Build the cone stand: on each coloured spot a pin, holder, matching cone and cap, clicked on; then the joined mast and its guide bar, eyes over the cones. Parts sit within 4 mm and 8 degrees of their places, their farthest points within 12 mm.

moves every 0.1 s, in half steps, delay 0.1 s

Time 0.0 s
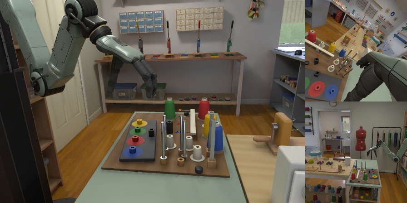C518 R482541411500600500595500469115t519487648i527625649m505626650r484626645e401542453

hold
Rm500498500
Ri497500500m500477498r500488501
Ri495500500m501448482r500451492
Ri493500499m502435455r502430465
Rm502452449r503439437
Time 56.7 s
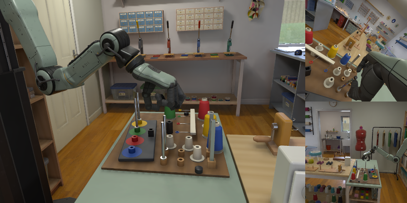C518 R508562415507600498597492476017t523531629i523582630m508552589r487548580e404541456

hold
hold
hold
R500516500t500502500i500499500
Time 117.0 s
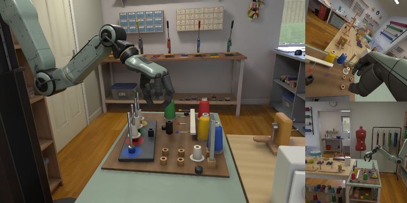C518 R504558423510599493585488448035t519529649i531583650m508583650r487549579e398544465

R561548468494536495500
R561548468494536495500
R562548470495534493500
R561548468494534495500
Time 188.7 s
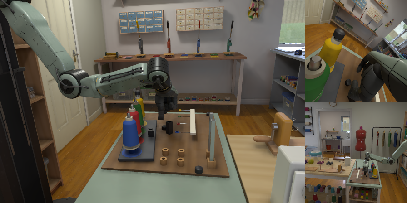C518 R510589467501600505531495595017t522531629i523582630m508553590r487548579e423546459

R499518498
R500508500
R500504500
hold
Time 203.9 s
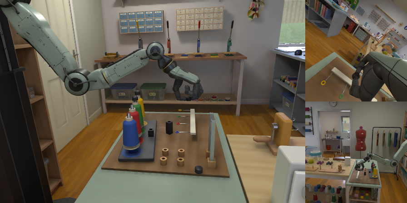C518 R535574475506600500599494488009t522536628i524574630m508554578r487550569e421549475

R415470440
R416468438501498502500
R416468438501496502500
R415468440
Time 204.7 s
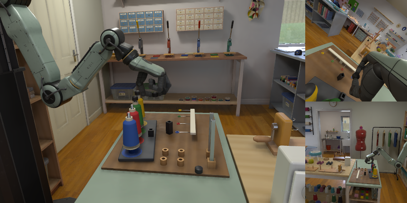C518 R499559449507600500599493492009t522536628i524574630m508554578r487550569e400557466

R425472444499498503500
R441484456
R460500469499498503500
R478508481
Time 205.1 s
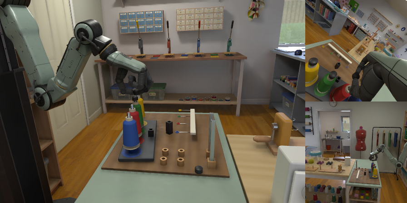C518 R483554437507600500600493493009t522536628i524574630m508554578r487550569e394558463

R492508491
R499506498
hold
R500502500
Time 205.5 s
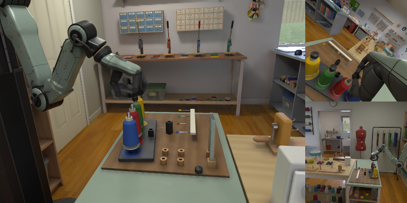C518 R480555434506600500600494494009t522536628i524574630m508554578r487550569e392559462

hold
hold
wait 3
R500512500
R498524501
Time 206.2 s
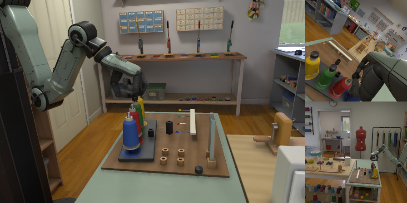C518 R480556434506600500600494494009t522536628i524574630m508554578r487550569e392559463

R498528501
R499526498500500500500
R499520498
R500512500
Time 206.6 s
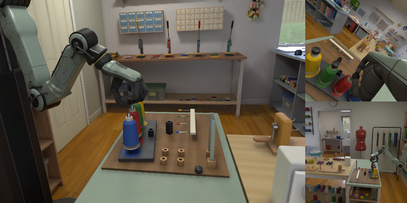C518 R480561434505600500600495494009t522536628i524574630m508554578r487550569e389560464

R500508500
R500510500
R501510502
R501506502
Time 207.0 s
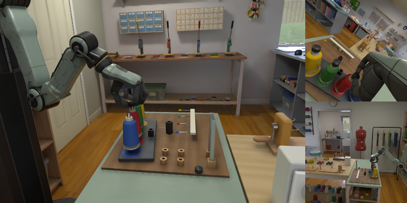C518 R480564434505600500600495494009t522536628i524574630m508554578r487550569e387560465

R501502502
hold
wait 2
Rt500501499i500498499
Rt500500499i500499500
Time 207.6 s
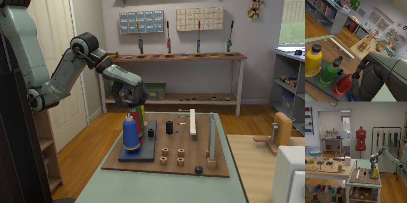C518 R480564434505600500600495494009t522536628i524574630m508554578r487550569e387560466

Rt500499500i500501500
hold
Rt500498500i500501499
Ri500501500
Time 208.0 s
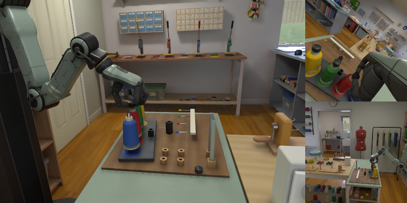C518 R480564434505600500600495494011t522535629i524575631m508554578r487550569e387560466

Rt500494500i499505500m500500501r500500501
Ri499506500m500499506r500499505
Rt500497501m500499508r500499507
Rt500501500m500499508r500499507
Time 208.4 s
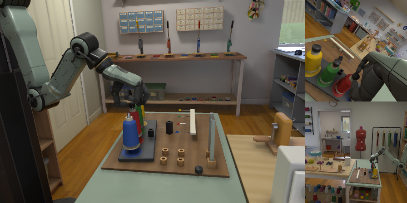C518 R480564434505600500600495494018t522529628i523581630m508553581r487550572e387560466

R502492499m500500506r500499505
R502474499r500499503
R510454490
R526436475503502501500m500500501r500500501
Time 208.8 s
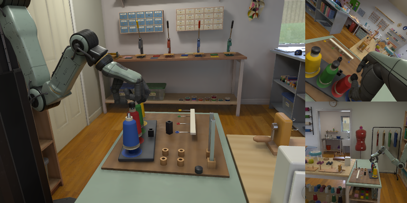C518 R480561434506600500600494494017t522531628i523582630m508552589r487548579e388560465

R545442457506504501500
R564464441507506500500
R575484432509508499500
R577496428508508497500
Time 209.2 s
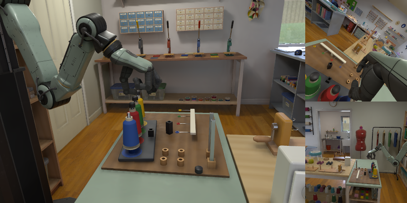C518 R492550424505600504599495490017t522531628i523582630m508552589r487548579e403554455

R578502427506508498500
R578504427506508498500
R578506427507508495500
R578510427507508495500
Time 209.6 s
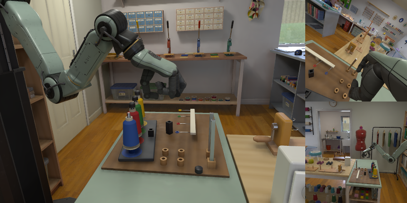C518 R509551409506599510599496485017t522531628i523582630m508552589r487548579e416546444

R573520430505508497500
R568536436505508497500
R558558446504508495500
R545580459502506496500
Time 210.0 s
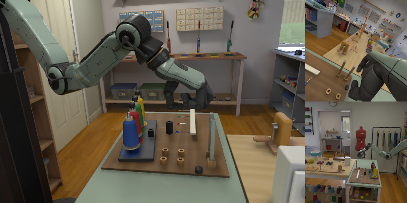C518 R525556395507599515598496479017t522531628i523582630m508552589r487548579e426536435

R528596474
R513604487
R503606498
R498598501
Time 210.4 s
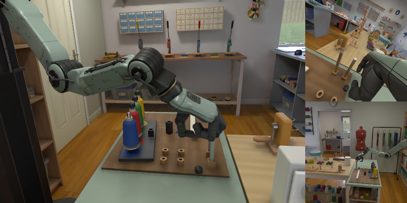C518 R531577390508598517597496478017t522531628i523582630m508552589r487548579e428533433

R498582501499502498500
R498562501
R499540503
R498522501
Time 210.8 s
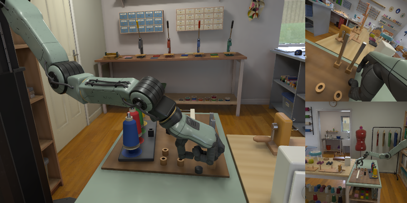C518 R531592390508598517597496477017t522531628i523582630m508552589r487548579e427534434

R498510501
hold
hold
hold
R500514500
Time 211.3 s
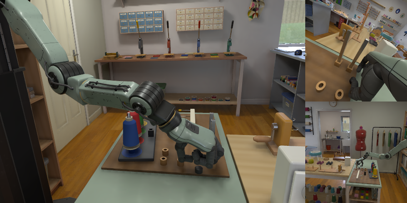C518 R531594390509598516597495477017t522531628i523582630m508552589r487548579e426535434

R500528500
R500534500499500498500
R500532500
R500524500
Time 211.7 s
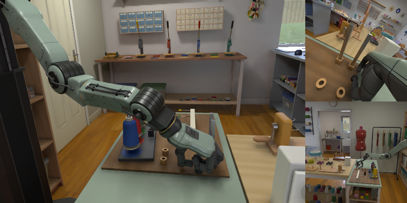C518 R531599390509598516597495477017t522531628i523582630m508552589r487548579e427534434

R500512500
R500504500
hold
hold
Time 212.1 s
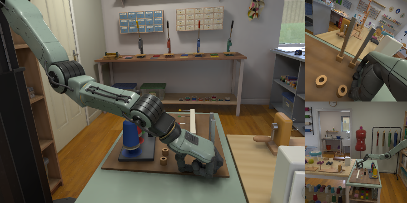C518 R531603390509598516597494477017t522531628i523582630m508552589r487548579e427534433

Rt500503501i500497500
Rt500504501i501495500
hold
Rt500503500i501495500
Ri501495500
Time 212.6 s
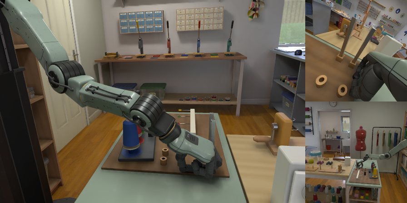C518 R531603390509598516597495477011t523534629i524577630m508552589r487548579e427534433

Rt500502500i500495500
Rt500499500i500500499
Rt500501499i500498499m500500498r500500498
Rm500500496r500500496
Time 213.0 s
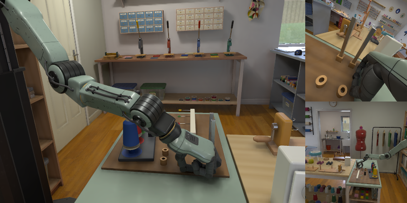C518 R531603390509598516597495477010t522535628i524575630m508552589r487548579e427534433

Rt500503499i500496499
Rm500500496r500500496
Rm500500496r500500497
Rm500500496r500500497
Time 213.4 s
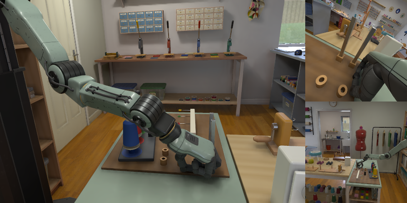C518 R531603390509598516597495477008t523536628i524574630m508553584r487548575e427534433

R500492500i501496499m500500496r500501497
R500476500
R500448500t500502499m500501497r500501498
R500422500r500501498
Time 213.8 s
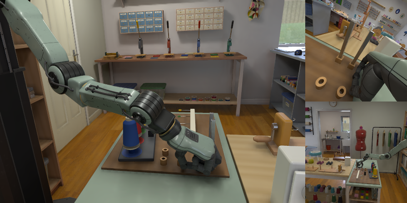C518 R531599390509598516597494477008t523536628i524574631m508553580r487549571e427534434

R500402500
R501394502
R501392502
R498392501501498502500
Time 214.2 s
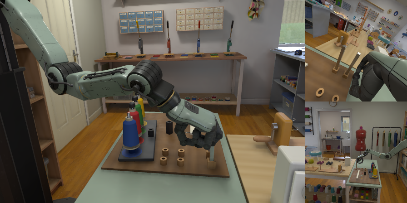C518 R531578390510598515597494477009t523536628i524574631m508554578r487550569e426535434

R483396507
R464404518501496502500
R442424528501494502500
R421452537501490502500
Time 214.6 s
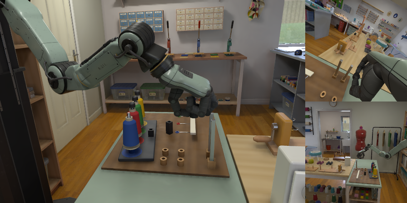C518 R525556393509598515597494479009t523536628i524574631m508554578r487550569e426534433

R409480543503488501500
R404500547503488501500
R404512547502490503500
R404516547502490503500
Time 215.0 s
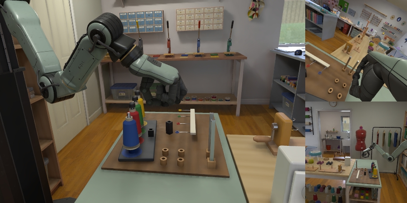C518 R505552402509598516599494486009t523536628i524574631m508554578r487550569e416543438

R407516545501488502500
R415514542501490502500
R432516532502492503500
R456520521502494503500
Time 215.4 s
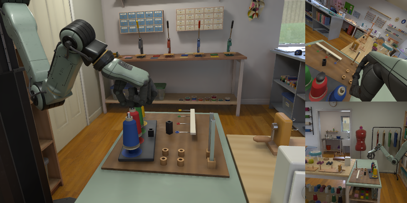C518 R486555410507598516599494492009t523536628i524574631m508554578r487550569e402552445

R478522510
R493516505
R498508501
hold
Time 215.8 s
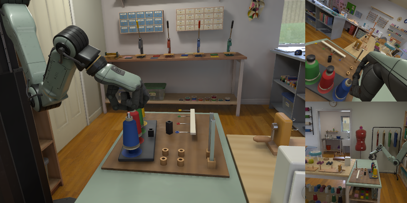C518 R481559412506598517600495494009t523536628i524574631m508554578r487550569e397555449

hold
hold
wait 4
R494506512
R488512521
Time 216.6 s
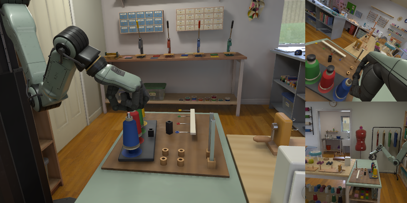C518 R481559412506598517600495494009t523536628i524574631m508554578r487550569e397555449

R490516517
R495514506
R498514501
R501512497
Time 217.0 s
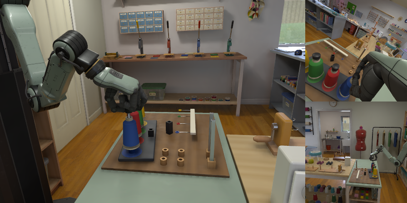C518 R479562416506598517600495494009t523536628i524574631m508554578r487550569e394557452

R502508499
R502506499
hold
hold
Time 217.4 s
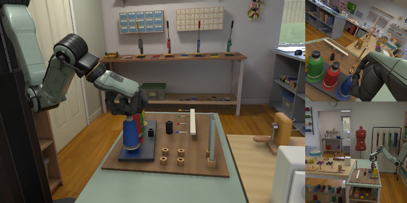C518 R479564415506598517600495494009t523536628i524574631m508554578r487550569e394557453

Rt500501500i500496498
hold
Ri500497499
Rt500501500i500499500
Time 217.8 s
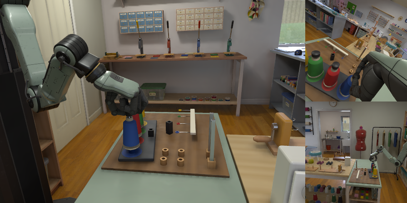C518 R479564415506598517600495494009t523536629i524574630m508554578r487550569e394557453

Rt500500499i500501500
Rt500499499
Ri500501500
Rt500498500i500501500
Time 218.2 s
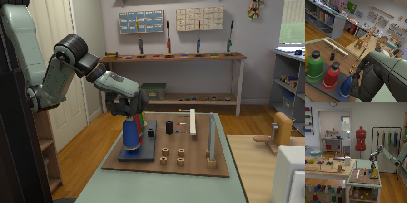C518 R479564415506598517600495494010t523535628i524575631m508554578r487550569e394557453

Rt500497501i500503500
Rt500497500i500503500
Rt500499500i500503500m500499503r500499503
Rt500501500m500499506r500499506
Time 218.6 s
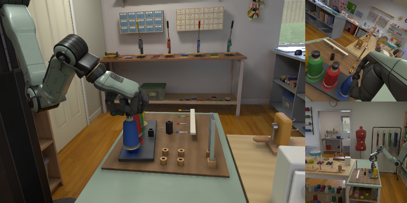C518 R479564415506598517600495494014t523533629i524577631m508554578r487550569e394557453

R500498500m500499508r500499507
R500486500m500500507r500499506
R500474500m500500505r500499504
R500476500r500500503
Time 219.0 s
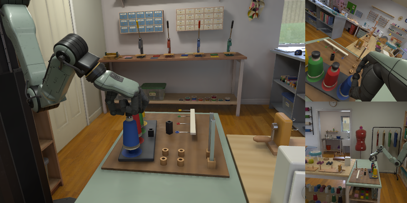C518 R479563415506598517600495494014t522533629i524579631m508552586r487549577e394557452

R500484500
Rm500500501
R500498500
hold
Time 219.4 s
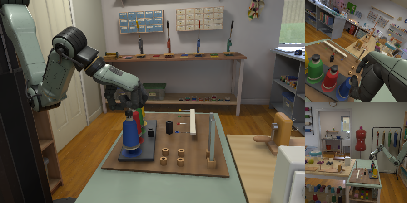C518 R479560415506598517600495494014t522533629i524579631m508552589r487549579e395556451

hold
R500500500496500501500t500503500i500496500
R500500500491500501500t500505500i500495500
R501500502485500503500i500495500
R499500503482500505500i501495500
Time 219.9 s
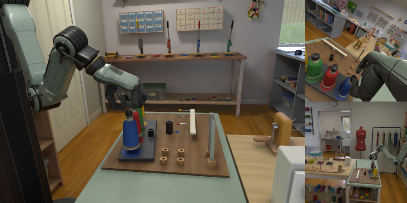C518 R479560415505599512600496494008t523536629i524576631m508552589r487549579e395556451

R499500503485500506500i501495500
R501500502488500503500t500501500i501495500
Rt499502500i500495500
R500500500496500501500t500503500i500495500
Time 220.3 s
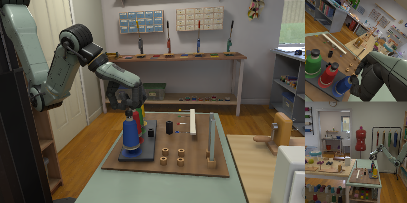C518 R479560415502600501600498494003t522539629i525570631m508552589r487549579e396556454

Rt500504500i501495500
Rt500504500i501495500
Rt500504500
Rt500504500
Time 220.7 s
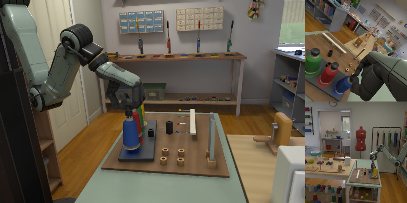C518 R479560415502600500600498494000t522543629i525564631m508552589r487549579e396557454

Rt500505500
Rt500505500
Rt500505500
R500506500t500502498i500497498m500500499r500500499
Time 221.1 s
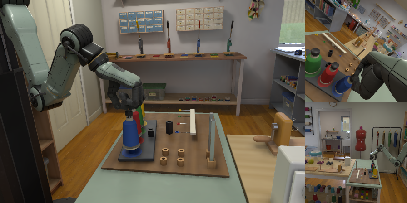C518 R479560415502600500600498494000t522547629i525563631m508552589r487549579e396557454

R500514500m500500497r500500497
R500518500t500501498m500500496r500500496
R500520500t501505498i501496498m500500496
R500526500t502511495i502491495m500500496r500500497
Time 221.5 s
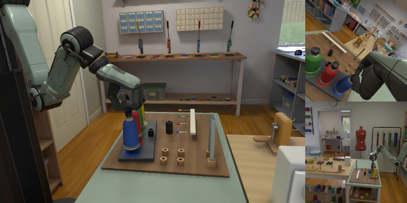C518 R479561415503600500600497494000t522547628i525562629m508552586r487549576e395557455

R499532498t503516492i503486492m500500496r500500497
R499536498m500500496r500500497
R500538500i501487494m500500496r500500497
R500540500m500500496r500501497
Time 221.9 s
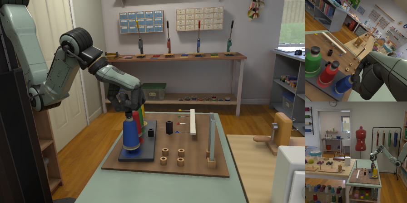C518 R479562415504600500600496495000t521549626i526561628m508552581r487549573e394557455

Rm500500496r500501497
Rm500501497r500501497
hold
R500536500m500501499r499501498
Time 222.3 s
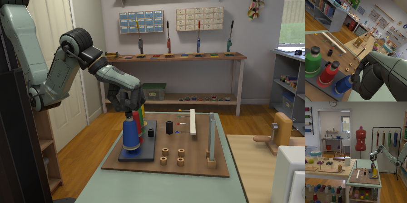C518 R479562415504600500600496494000t521549626i526561628m508553577r487550569e394557455

R500514500r499502499
R500492500
R500480500
R500472500
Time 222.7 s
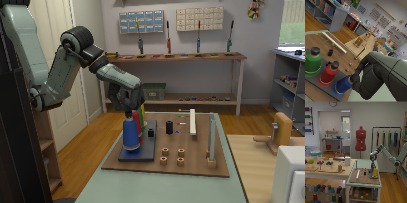C518 R479561415502600500600498494000t521549628i526561629m508554576r486552568e395557455

R497480502
R498492501
hold
hold
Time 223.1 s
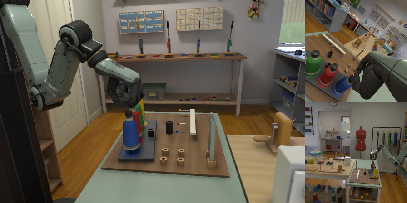C518 R479557415502600500600498494000t521549628i526561629m508554576r486552568e397556453

hold
Rt503512493i502489493m500501498r500500498
R500500510t502508496i501493496m500501497r500501497
R501500523t501503498i500498499m500501497
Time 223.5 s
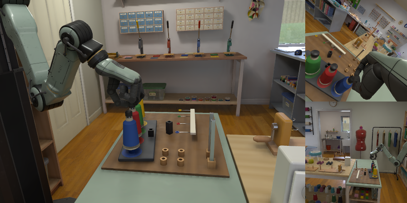C518 R479557415502600500600498494000t521549628i526561629m508554575r486552567e397556453

R505500545t501499500i500502501
R506500569t501499499m500499503r500499503
R507502578t501499499m500498506r500498505
R506508569m500498507r500498506
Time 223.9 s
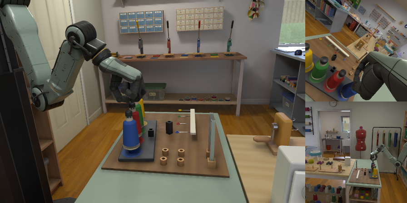C518 R480557426502600500600498494000t522547628i526563630m508554575r486552567e395557458

R505514545t501503498i501497498m500499505r500498505
R502522518t501509496i502492495r500499502
R499524503t502515492i503487491m500501500r500500499
R499522498t501510495i501492495m500500496r500501497
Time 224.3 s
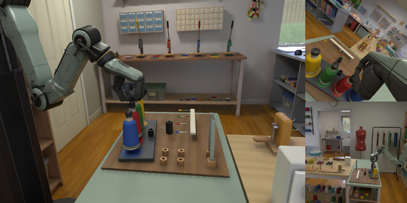C518 R480561435502600500600498494000t522548627i527561629m508553581r486550572e392559463

R500520500t501503498i500497498
R500526500t502508496i501492496m500500497r500501497
R499532498t502512494i500489494m500501498
R499534498r500501498
